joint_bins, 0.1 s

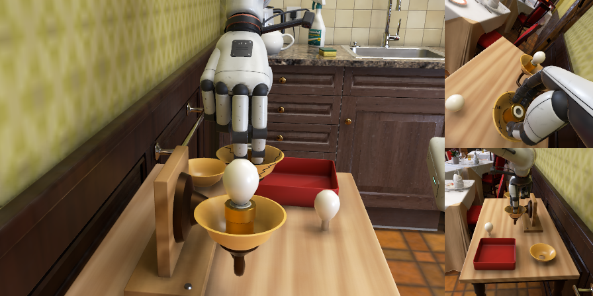R joints -29 26 87 20 73 -110, 521 408 159, -1 -2 -100, -20 98 -2, 43, tips 22 34 177, 34 99 178, 8 98 178, -14 58 86, -31 57 78. Torso joints 456. Camera 332 1119 413, 30 -90 -33, -95 -32 1

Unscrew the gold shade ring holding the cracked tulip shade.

125 118 142 133 101 164 80 128 128 128 128 128 128 128 128 128 128 128 130 128 128 130 128
